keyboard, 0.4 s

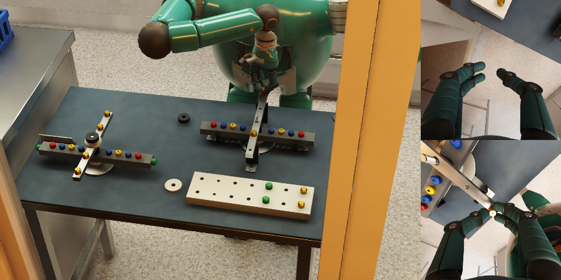R 111 1193 1563, -1 100 1, -55 -2 84, 7, tips 0 -12 145, 12 12 147, -12 13 146. L 327 1152 1235, -1 100 -3, -16 3 99, 19, tips 0 19 145, 12 -17 147, -12 -17 146. Base. Camera 1303, -2 66 75, 100 4 0

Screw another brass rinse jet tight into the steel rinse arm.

R> f10 s1 k1 e6 x7
